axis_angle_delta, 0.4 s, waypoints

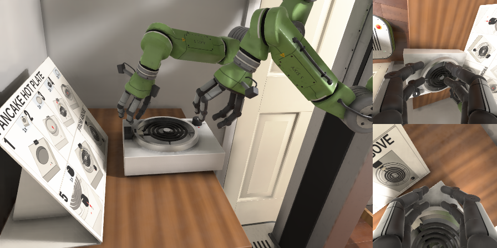R 637 -104 951, 27 -20 -94, -59 -81 1, 22, tips 19 -19 147, 18 19 146, -18 19 147, -18 -19 146. L 446 81 1031, 38 -12 -92, 92 9 37, 42, tips 18 29 147, 18 -29 147, -18 -28 146, -18 28 147. Base. Camera 683 671 1315, -26 -86 -44, -97 24 10

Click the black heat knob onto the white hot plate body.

right position: -0.5 0.4 -1.0; rotation: 0.45 -0.47 0.76 0.1; gripper: 2.3; index: 0.0 0.1 0.0; middle: 0.0 0.1 0.0; ring: 0.0 0.0 0.0
left position: 0.0 0.0 0.0; thumb: 0.0 0.0 0.0; index: 0.0 0.0 0.0; middle: 0.0 0.1 0.0; ring: 0.0 0.0 0.0
base: 0.0 0.0 0.0
